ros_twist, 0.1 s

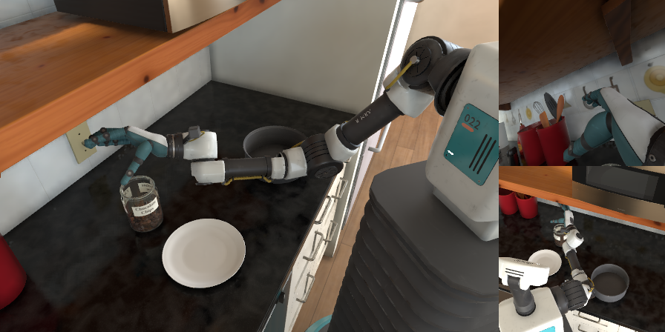R 665 -360 222, 86 45 -24, 50 -65 57, 96, tips 15 -12 123, 21 106 124, 4 106 125, -13 107 122, -28 104 102. Camera 544 307 705, -23 -73 -64, -95 31 0

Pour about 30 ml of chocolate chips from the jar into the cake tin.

twist: {linear: {x: -0.003, y: -0.011, z: 0.002}, angular: {x: 0.04, y: -0.01, z: 0.09}}
gripper: {position: 0.096}
thumb: {thumb_x: 0.000, thumb_y: 0.000, thumb_z: 0.000}
index: {index_x: 0.000, index_y: 0.000, index_z: 0.000}
middle: {middle_x: 0.000, middle_y: 0.000, middle_z: 0.000}
ring: {ring_x: 0.000, ring_y: 0.000, ring_z: 0.000}
little: {little_x: 0.000, little_y: 0.000, little_z: 0.000}
